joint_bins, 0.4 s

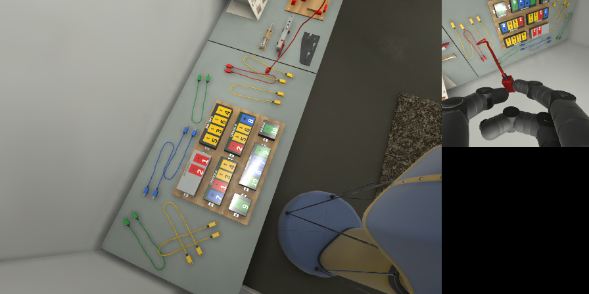R joints 132 48 -109 121 -52 17 76, 713 -91 1524, 33 48 -81, -21 88 43, 0, tips 0 -22 167, 15 5 173, -15 -25 119. Torso joints 937. Base. Camera 342 465 2005, 28 -16 -95, -62 -79 -5

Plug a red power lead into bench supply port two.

132 127 130 124 125 134 128 0 128 128 128 128 128 128 128 128 128 128 128 128 128
